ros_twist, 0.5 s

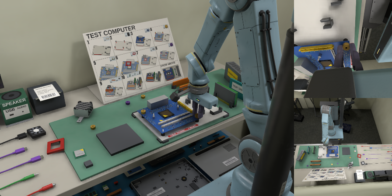R 388 -54 53, 0 0 -100, -100 -6 0, 16. Base. Camera -257 564 625, 73 -46 -50, -55 -84 -2

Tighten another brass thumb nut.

twist: {linear: {x: -0.008, y: -0.014, z: 0.000}, angular: {x: 0.00, y: 0.01, z: -1.99}}
gripper: {position: 0.009}
cmd_vel: {linear: {x: 0.000, y: 0.000}, angular: {z: 0.000}}
